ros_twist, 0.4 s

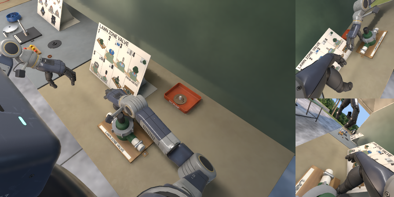R 473 188 103, 13 30 -95, 40 86 32, 96, tips 12 -10 123, 21 107 124, 4 108 125, -13 109 121, -28 106 101. L 429 395 218, 0 0 -100, -65 76 0, 60, tips 15 -9 124, 23 -84 125, 7 -84 126, -10 -40 66, -21 -39 60. Base. Camera 57 -209 831, 56 28 -78, 41 -91 -4

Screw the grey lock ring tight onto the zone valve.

right_twist: {linear: {x: -0.013, y: -0.140, z: -0.002}, angular: {x: 0.00, y: 0.00, z: 0.01}}
right_gripper: {position: 0.096}
right_thumb: {thumb_x: 0.004, thumb_y: -0.006, thumb_z: -0.003}
right_index: {index_x: 0.000, index_y: 0.000, index_z: 0.000}
right_middle: {middle_x: 0.000, middle_y: 0.000, middle_z: 0.000}
right_ring: {ring_x: 0.000, ring_y: 0.000, ring_z: 0.000}
right_little: {little_x: 0.000, little_y: 0.000, little_z: 0.000}
left_twist: {linear: {x: -0.001, y: -0.001, z: 0.001}, angular: {x: 0.00, y: 0.00, z: 0.00}}
left_gripper: {position: 0.060}
left_thumb: {thumb_x: 0.000, thumb_y: 0.000, thumb_z: 0.000}
left_index: {index_x: 0.000, index_y: 0.000, index_z: 0.000}
left_middle: {middle_x: 0.000, middle_y: 0.000, middle_z: 0.000}
left_ring: {ring_x: 0.000, ring_y: 0.000, ring_z: 0.000}
left_little: {little_x: 0.000, little_y: 0.000, little_z: 0.000}
cmd_vel: {linear: {x: 0.000, y: 0.000}, angular: {z: 0.000}}
